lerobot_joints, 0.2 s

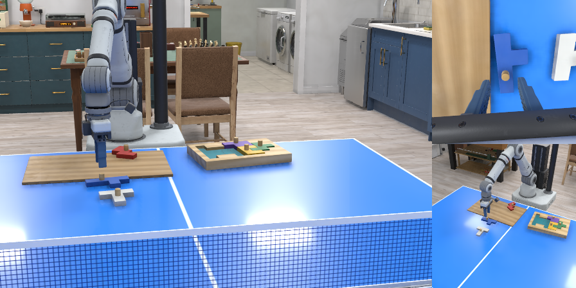R joints 7 31 95 0 55 -107, 611 -70 87, -1 1 -100, 99 16 -1, 42. Torso joints 405. Camera 2318 -30 581, -95 16 -26, 16 99 0
{"j1.pos": 7.3, "j2.pos": 30.7, "j3.pos": 95.3, "j4.pos": 0.3, "j5.pos": 54.7, "j6.pos": -106.9, "grip.pos": 39, "t1.pos": 405.0}

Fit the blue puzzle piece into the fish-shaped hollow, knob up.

{"j1.pos": 7.2, "j2.pos": 31.6, "j3.pos": 96.2, "j4.pos": 0.3, "j5.pos": 52.1, "j6.pos": -107.3, "grip.pos": 39, "t1.pos": 405.0}
